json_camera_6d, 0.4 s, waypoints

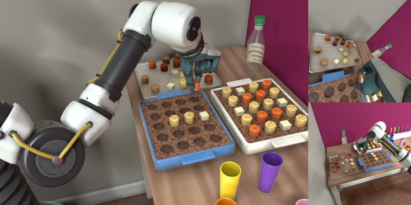R 102 -52 713, 9 78 62, 53 -56 64, 8, tips 15 31 124, 15 64 125, 7 45 62, -10 42 56, -22 41 51. Base. Camera 487, -8 -78 -61
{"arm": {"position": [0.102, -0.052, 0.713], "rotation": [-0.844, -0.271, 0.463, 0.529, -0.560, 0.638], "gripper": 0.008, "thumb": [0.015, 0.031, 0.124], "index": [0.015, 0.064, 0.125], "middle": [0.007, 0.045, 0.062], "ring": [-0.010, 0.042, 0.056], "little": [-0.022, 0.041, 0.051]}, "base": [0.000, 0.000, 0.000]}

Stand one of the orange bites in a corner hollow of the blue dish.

{"arm": {"position": [0.100, -0.044, 0.712], "rotation": [-0.843, -0.275, 0.462, 0.532, -0.554, 0.640], "gripper": 0.000, "thumb": [0.016, 0.041, 0.121], "index": [0.016, 0.054, 0.123], "middle": [0.007, 0.045, 0.062], "ring": [-0.010, 0.041, 0.057], "little": [-0.021, 0.040, 0.052]}, "base": [0.000, 0.000, 0.000]}
